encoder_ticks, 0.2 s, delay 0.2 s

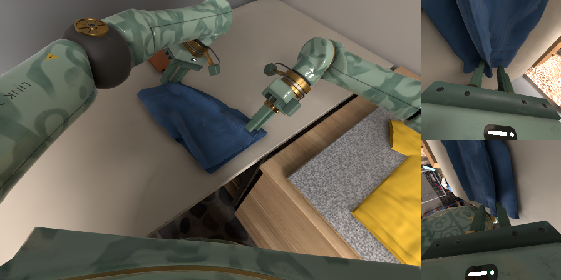R joints 77 36 -77 87 -89 97 -26, 442 -79 160, -49 59 -64, 42 -48 -77, 24. L joints 95 -4 -105 35 135 -145 -45, 588 167 160, -22 61 -76, -57 55 61, 28. Torso joints 262. Base. Head 5 60. Camera 165 6 559, 50 4 -87, 9 -100 0
2920,2457,1173,3039,1040,3154,1750,24,3129,2004,850,2445,3584,400,1531,28,262,0,0,2048,2106,2732

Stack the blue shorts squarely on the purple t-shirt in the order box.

2928,2463,1169,3042,1031,3156,1750,24,3127,2003,864,2438,3563,421,1513,28,262,0,0,2048,2107,2732
